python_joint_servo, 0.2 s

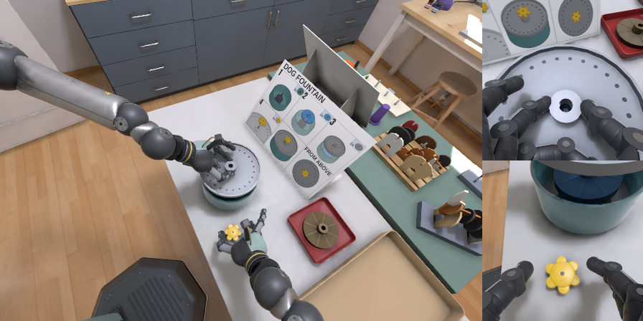R joints 15 35 -35 103 -57 -21 124, 469 -39 859, 21 68 -71, 96 -29 1, 58, tips 0 -41 145, 23 98 133, 0 34 147, -23 56 151. L joints 45 53 -77 116 -19 -42 166, 565 115 931, 65 -35 -67, -51 -86 -5, 28, tips 0 27 145, 23 -49 147, 0 -19 150, -23 22 97. Torso joints 824. Camera 338 -128 1522, 39 33 -86, 75 -65 9
right.servo_j([0.264, 0.603, -0.608, 1.805, -0.997, -0.358, 2.156])
right.gripper.move(0.058)
right.move_thumb(0.000, -0.041, 0.145)
right.move_index(0.023, 0.098, 0.133)
right.move_middle(0.000, 0.034, 0.147)
right.move_ring(-0.023, 0.056, 0.151)
left.servo_j([0.793, 0.930, -1.339, 2.033, -0.324, -0.731, 2.893])
left.gripper.move(0.028)
left.move_thumb(0.000, 0.027, 0.145)
left.move_index(0.023, -0.049, 0.147)
left.move_middle(0.000, -0.019, 0.150)
left.move_ring(-0.023, 0.022, 0.097)
torso.move(0.824)

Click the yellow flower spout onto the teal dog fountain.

right.servo_j([0.264, 0.596, -0.614, 1.774, -0.992, -0.340, 2.131])
right.gripper.move(0.054)
right.move_thumb(0.000, -0.036, 0.145)
right.move_index(0.023, 0.103, 0.129)
right.move_ring(-0.023, 0.103, 0.129)
left.servo_j([0.767, 0.919, -1.353, 2.004, -0.267, -0.721, 2.841])
left.gripper.move(0.014)
left.move_thumb(0.000, 0.018, 0.143)
left.move_middle(0.000, -0.005, 0.146)
